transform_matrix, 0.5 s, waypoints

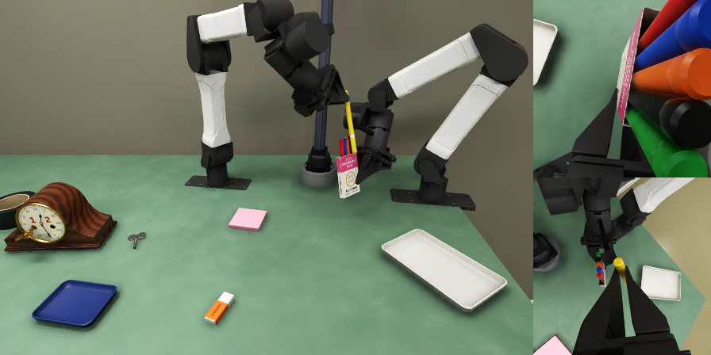R 151 61 286, -31 62 -72, 45 76 47, 9. L 133 101 79, 58 -18 -79, -58 -78 -25, 11. Camera 871 71 464, -86 -23 -46, -23 97 -5
right matrix: -0.839 0.447 -0.311 0.151 0.176 0.762 0.623 0.061 0.516 0.468 -0.718 0.286; gripper: 0.009
left matrix: 0.574 -0.577 0.581 0.133 -0.603 -0.778 -0.177 0.101 0.555 -0.249 -0.794 0.079; gripper: 0.011

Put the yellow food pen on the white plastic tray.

right matrix: -0.976 0.189 -0.112 0.216 0.087 0.799 0.596 0.115 0.202 0.571 -0.796 0.229; gripper: 0.006
left matrix: 0.774 -0.367 0.516 0.171 -0.347 -0.928 -0.139 0.063 0.530 -0.071 -0.845 0.054; gripper: 0.009
